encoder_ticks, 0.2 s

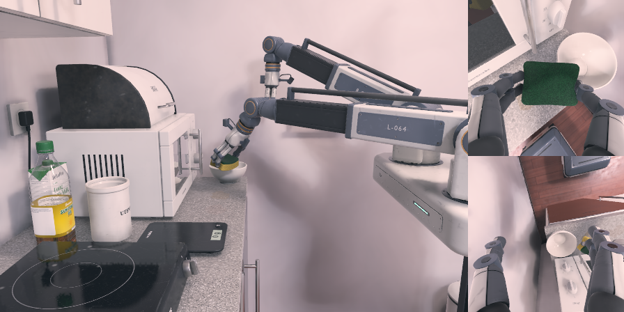R joints 40 114 164 1 -112 -121, 471 -513 278, 4 0 -100, 15 99 0, 126, tips 0 -75 146, 12 74 147, -12 74 147. L joints -41 93 215 -1 -55 93, 643 -344 120, 47 -39 -79, -63 -78 1, 74, tips 0 50 145, 12 -40 147, -12 -41 147. Torso joints 687. Camera 535 964 426, 6 -97 -22, -100 -5 -2
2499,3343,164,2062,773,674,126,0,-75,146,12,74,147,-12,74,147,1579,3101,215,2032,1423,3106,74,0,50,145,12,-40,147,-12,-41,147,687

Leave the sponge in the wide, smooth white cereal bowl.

2499,3343,164,2062,773,674,126,0,-75,146,12,74,147,-12,74,147,1546,3091,237,2036,1480,3099,58,0,46,145,12,-37,146,-12,-36,146,688
